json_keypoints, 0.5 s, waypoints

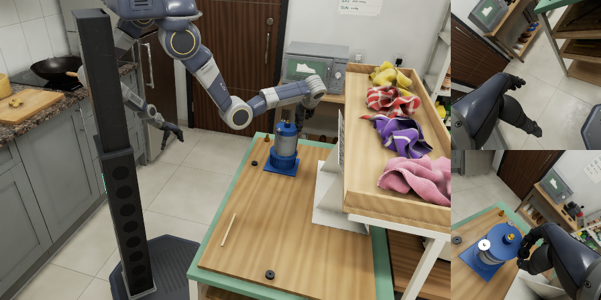R 594 -164 1028, 0 0 -100, 54 84 0, 28, tips 15 25 125, 23 68 126, 6 68 126, -10 40 65, -22 39 59. L 191 289 797, 0 0 -100, -96 -29 0, 96, tips 15 12 123, 21 -106 124, 4 -106 125, -13 -107 122, -28 -104 102. Base. Camera -230 -1092 1655, 39 75 -53, 89 -45 2
{"right": {"points": [594.1, -163.4, 1147.7, 581.4, -184.1, 1027.8, 607.4, -143.7, 1027.7], "thumb": [14.8, 25.1, 124.7], "index": [23.3, 67.9, 125.7], "middle": [6.2, 68.4, 125.6], "ring": [-9.6, 39.8, 65.2], "little": [-21.6, 39.4, 58.6]}, "left": {"points": [191.0, 288.9, 917.2, 135.6, 271.7, 797.2, 246.4, 305.9, 797.1], "thumb": [15.0, 12.0, 123.1], "index": [21.1, -105.7, 124.2], "middle": [4.0, -106.2, 125.3], "ring": [-12.6, -106.9, 121.5], "little": [-28.2, -104.4, 102.2]}, "base": [0.0, 0.0, 0.000]}

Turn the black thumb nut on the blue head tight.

{"right": {"points": [594.3, -165.5, 1148.8, 588.0, -188.9, 1028.8, 600.6, -142.0, 1028.8], "thumb": [14.7, 25.1, 125.0], "index": [23.3, 67.9, 125.8], "middle": [6.1, 68.4, 125.5], "ring": [-10.4, 40.4, 66.3], "little": [-20.8, 39.4, 59.3]}, "left": {"points": [190.9, 288.9, 917.1, 135.5, 271.7, 797.1, 246.3, 305.8, 797.1]}, "base": [0.1, 0.0, 0.000]}
